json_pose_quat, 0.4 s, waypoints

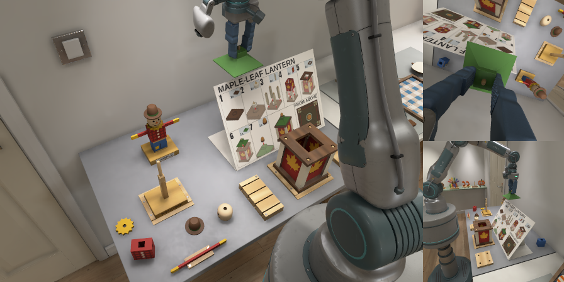R 614 -185 358, 2 0 -100, 6 100 0, 35. Base. Camera 0 367 852, 54 -41 -73, -61 -79 -1
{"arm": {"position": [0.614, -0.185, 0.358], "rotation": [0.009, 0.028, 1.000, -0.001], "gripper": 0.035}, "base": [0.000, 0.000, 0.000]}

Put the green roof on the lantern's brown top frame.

{"arm": {"position": [0.477, -0.225, 0.337], "rotation": [0.002, 0.046, 0.999, -0.002], "gripper": 0.027}}
